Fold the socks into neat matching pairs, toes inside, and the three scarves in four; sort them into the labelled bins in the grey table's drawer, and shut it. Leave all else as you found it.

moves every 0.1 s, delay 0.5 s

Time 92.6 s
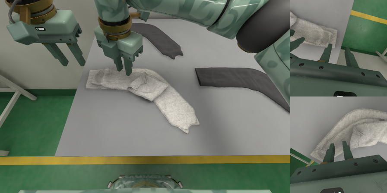C559 R480571313500600500586500449025e551527301 L444563312500600500400500500039e382511276 E500560

R524495486500505500500
R529496482500505499504e527506500
R532497480500505499500
R534498478500506499500
R535498476499506499500
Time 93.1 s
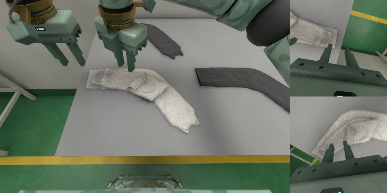C559 R484566311499600500583501444029e556525301 L444563312500600500400500500039e382511276 E500560

R534498476499506500503
R530499477500506500500
R527500477500506499500
R525503474499507499500
R524505472499508499500
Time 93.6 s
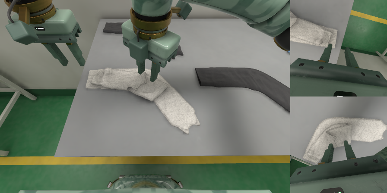C559 R502565300500600501576501436033e573528299 L444562312500600500400500500039e382511276 E500560

R522506472499508499500
R519508474499507499500
R515509479499507499500
R511510485500507499500
R506512491500504500500
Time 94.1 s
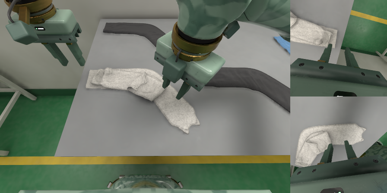C559 R517566286499600501567501426036e586532295 L444562312500600500400500500039e382511276 E500560

R502514495499502500500
R501516497
R501516498
R500509499
R500503499
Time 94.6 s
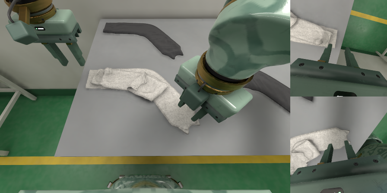C559 R524571277500600501558501418036e592538293 L444562312500600500400500500039e382511276 E500560

hold
hold
hold
R500500500
R500501500
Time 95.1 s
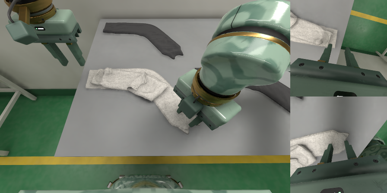C559 R524577276500600500557500418036e593542292 L444562312500600500400500500039e382511276 E500560

R500502499
R500502499
hold
R500501500
R500502500
R500502499
R500502499
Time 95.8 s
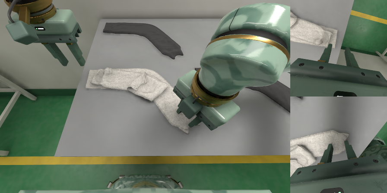C559 R524578276500600500557500418036e593543291 L444562312500600500400500500039e382511276 E500560

R500502499
hold
R500501500501500500496
R499502501
R499502501500500500492
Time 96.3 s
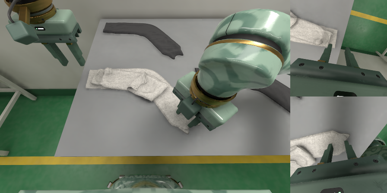C559 R524579276500600500557500418036e593544291 L444562312500600500400500500039e382511276 E500560

R499502501
R499502501500500500497
R498502502
R498501502499500500495
R498502502
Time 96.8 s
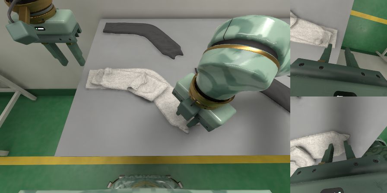C559 R524580276500600501557501418025e593544291 L444562312500600500400500500039e382511276 E500560

R499502501500500500496
R498502502
R498501502500500500496
R498502502
R499502502500500500495
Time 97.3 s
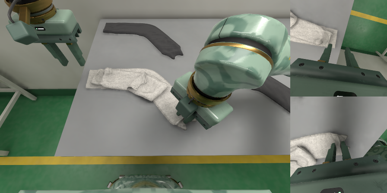C559 R523580277500600500557500418016e593544292 L444562312500600500400500500039e382511276 E500560

R498502502
R498501502
hold
R500502501
R500502500
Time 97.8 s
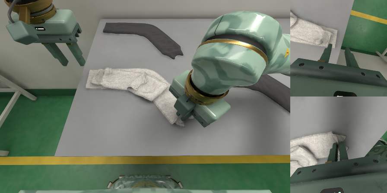C559 R523580278500600501558501418003e592544292 L444562312500600500400500500039e382511276 E500560

hold
hold
R499497500
R499493501
R499490502
R498488502
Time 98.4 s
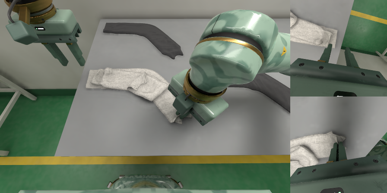C559 R522580279500600500558501418003e592544292 L444562312500600500400500500039e382511276 E500560

R498487502
R497486503
R497486504
R496485505500498500500
R495485507500497500500
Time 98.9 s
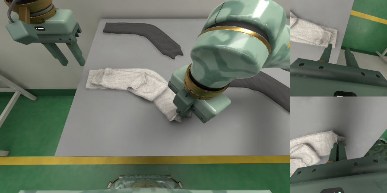C559 R521577280500600500557500418003e591541293 L444562312500600500400500500039e382511276 E500560

R495484509500497500500
R494484510500497500500
R493486511500497500500
R492490512500496500500
R491493512500495500500
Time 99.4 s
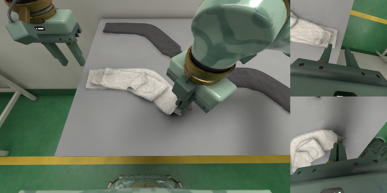C559 R519569283500600500559500419003e588535294 L444562312500600500400500500039e382511276 E500560

R489495513500494500500
R487497514501493501500
R486498515501493501500
R486498514500493500500
R486498513500493500500
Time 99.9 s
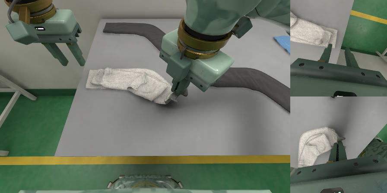C559 R515562289501600500565499424003e585529296 L444562312500600500400500500039e382511276 E500560

R486499511501494501500
R487501509501494501500
R488504508501494500500
R489507507500495500500
R490509506500495500500
